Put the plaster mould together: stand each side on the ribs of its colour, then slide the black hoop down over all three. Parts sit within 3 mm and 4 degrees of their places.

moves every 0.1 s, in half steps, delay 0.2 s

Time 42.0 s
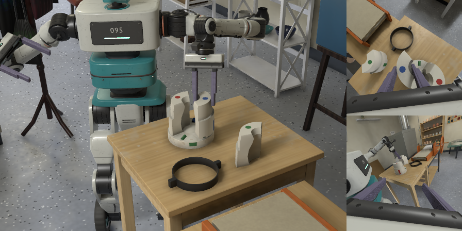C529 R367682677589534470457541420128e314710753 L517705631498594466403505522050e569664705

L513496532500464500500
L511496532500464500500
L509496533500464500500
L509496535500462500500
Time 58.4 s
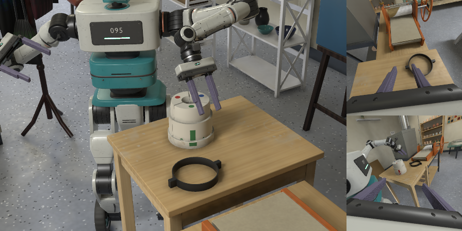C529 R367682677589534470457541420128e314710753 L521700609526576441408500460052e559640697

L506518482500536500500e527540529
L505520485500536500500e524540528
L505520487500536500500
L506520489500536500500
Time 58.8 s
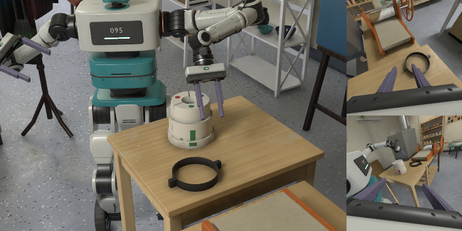C529 R367682677589534470457541419128e314710753 L523704605509577436401500487052e566648704

L504518489500536500500
L504520489500536500500
L504520489500536500500
L504522491500536500500
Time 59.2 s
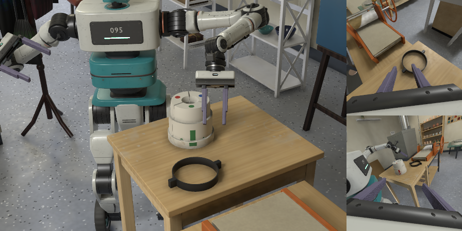C529 R367682677589534470457541419128e314710753 L524709603491577437401500515052e570654709

L502522491500536500500
L502522491500536500500
L503522493500536498500
L503522493500536498500
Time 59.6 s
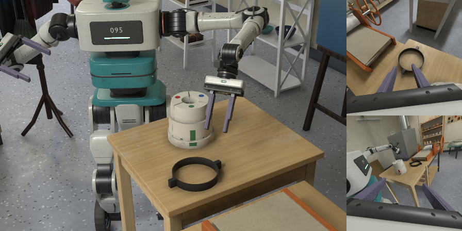C529 R367682677589534470457541420128e314710753 L524714600474577442409500541052e570657710

L503522493500536500500
L503522493500536500500
L503524495500536500500
L505524495500536498500
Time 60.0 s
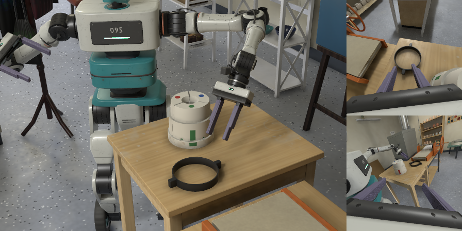C529 R367682677589534469457541420128e314710753 L525719599459577451423500564052e569659706

L505524495500532498500
L505526493500528500500
L508530490500520500500e480510463
L510530490500512500500e482506475
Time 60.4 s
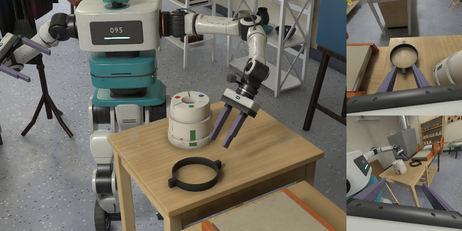C529 R367682677589534469457541420128e314710753 L526724598448577463442500582052e566661698

L505518495
hold
hold
hold
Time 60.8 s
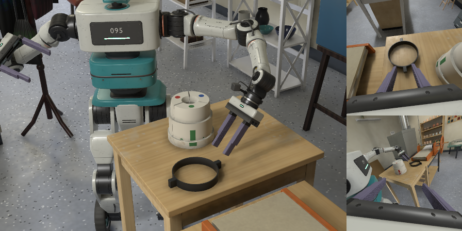C529 R367682677589534470457541420128e314710753 L528729596445577468449499586052e562663692

L497516496
L495534495
L495552495498500500500
L495558495
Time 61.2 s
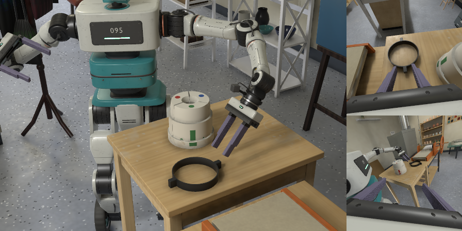C529 R367682677589534469457541420128e314710753 L527731596445577468449500586052e562664691

L498546498
L498528498500500498460
L500514500500500498460
L500510500500500500460
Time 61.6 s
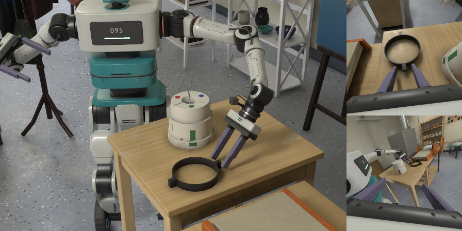C529 R367682677589534470457541420128e314710753 L526741595445576467449500586052e561668689

L502504500
hold
L500500502500500500467
L500500500
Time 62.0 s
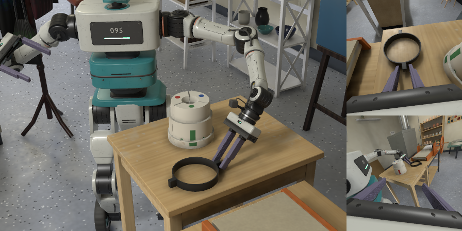C529 R367682677589534470457541420128e314710753 L526743595445577467449501586022e560669689

hold
hold
hold
L500482502
L500460502
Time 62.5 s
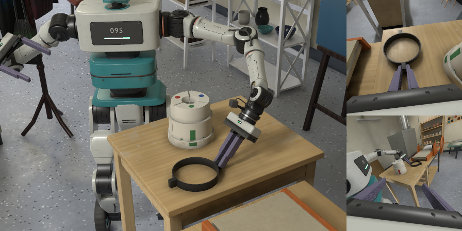C529 R367682677589534470457541420128e314710753 L526743595445577467449500586015e560669689

L503432505500498500500
L505412513500496500500
L507402523500494502500e523462540
L509402533498494502500e525462550
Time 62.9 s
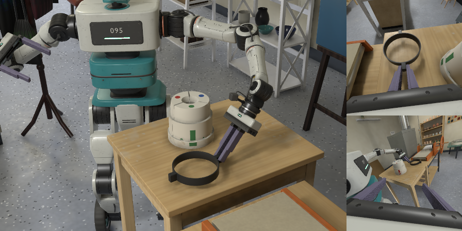C529 R367682677589534470457541420128e314710753 L527735595446577467448501586015e562666691

L506408546498492502500e529474561
L500414559500492502500
L499424572500492502500
L497436580500492502500
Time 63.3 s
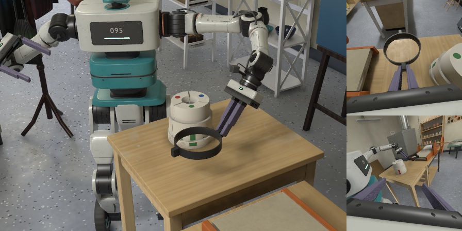C529 R367682677589534470457541420128e314710753 L528714603448577463444501583015e568658703

L492450588500492502500
L488464597502494502500
L485480601502494502500
L483492602500492502500
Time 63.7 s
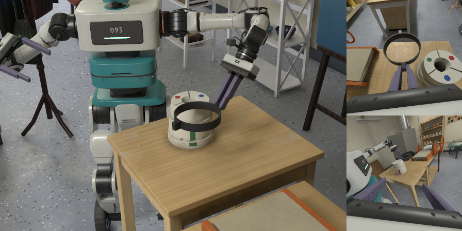C529 R367682677589534470457541419128e314710753 L528699620450577459438501578015e574661721

L481498602500492502500e496560578
L481502602502494502500e489564576
L484506597
L490510586
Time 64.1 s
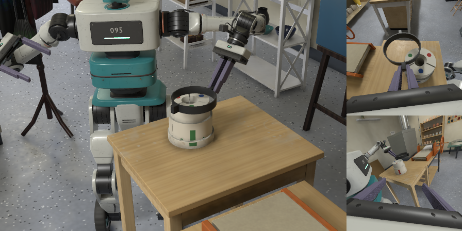C529 R367682677589534470457541419128e314710753 L524697643453577456432501574015e575673739

L494514557
L497514525500500500500
L500512508
L500510502
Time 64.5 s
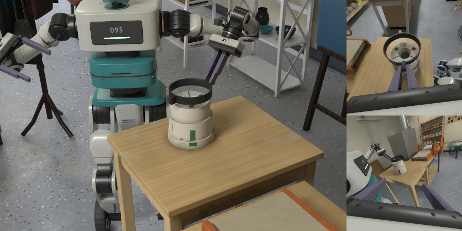C529 R367682677589534470457541419128e314710753 L522698661454577455431501573015e571684753

L500506500500502502500
hold
hold
hold
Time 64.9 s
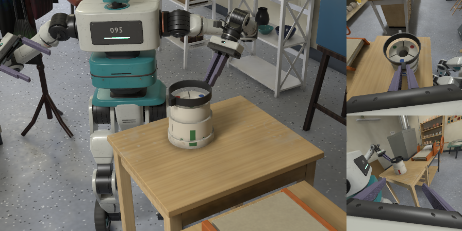C529 R367682677589534470457541420128e314710753 L522701662454577456431500573015e571685755

L498504500
L498512498
L498526498498498500500e492514512
L500538500e489518517
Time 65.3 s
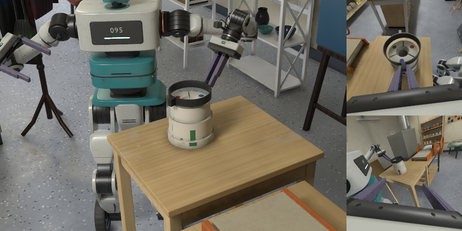C529 R367682677589534470457541420128e314710753 L522702662453577456432500573015e570685755

L500542500e490514519
L500546500e490512519
L500542500
L500534500
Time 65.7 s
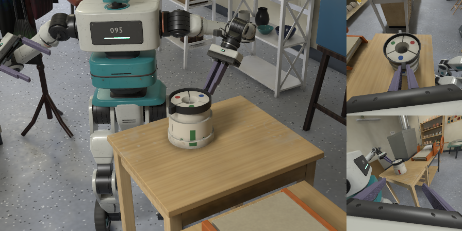C529 R367682677589534470457541420128e314710753 L522710661454576455431501572015e569688758

L500526500
L500518500500500500531
hold
L500502500
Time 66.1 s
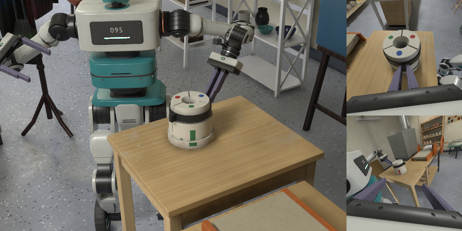C529 R367682677589534470457541420128e314710753 L522717661454576455431501572015e567689762

hold
hold
hold
hold
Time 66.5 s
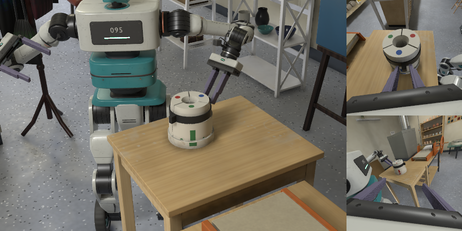C529 R367682677589534470457541420128e314710753 L522718661454576455431501572034e567689762

hold
L506492507
L515480515500500500540
L526462525500500500540
L531448532500500500540e492512510
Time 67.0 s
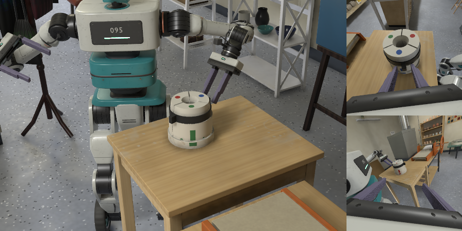C529 R367682677589534470457541420128e314710753 L522717662454576455431501572046e567689762

L534438536500500500540e496508499
L534432534500502500540e503502493
L529438529502502500540e508492488
L521448520502500500540e509492484
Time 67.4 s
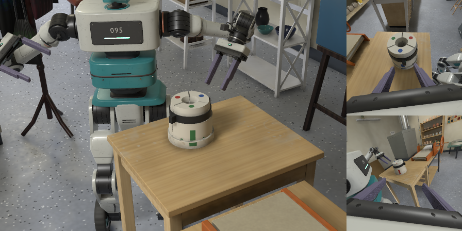C529 R367682677589534470457541420128e314710753 L530704670454576455431501572078e565691765

L513464514500500500540e506494489
L510478508500500500540
L505488503500500500540
L500496500500500500540
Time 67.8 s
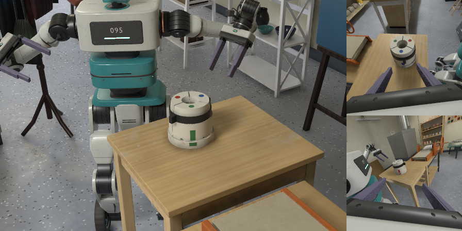C529 R367682677589534470457541420128e314710753 L534694674454576455431501572086e566690762

L500500500500500500534
hold
hold
hold
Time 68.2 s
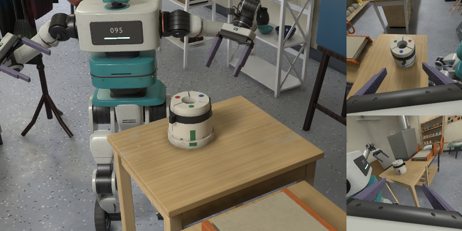C529 R367682677589534470457541420128e314710753 L534693674454576455431501572126e567690762

hold
hold
hold
hold
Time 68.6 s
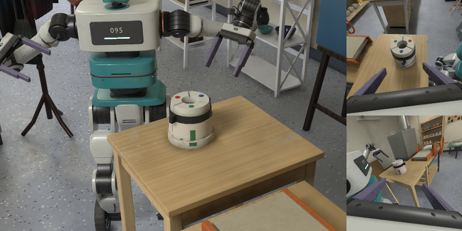C529 R367682677589534470457541420128e314710753 L534693674454576455431501572128e567690762

hold
hold
hold
hold
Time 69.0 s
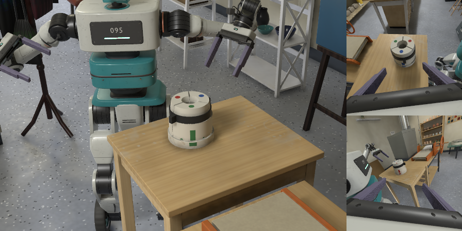C529 R367682677589534470457541420128e314710753 L534693674454576455431501572128e567690762

hold
hold
hold
hold
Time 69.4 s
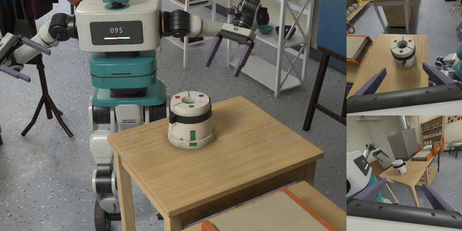C529 R367682677589534470457541420128e314710753 L534693674454576455431501572128e567690762

done
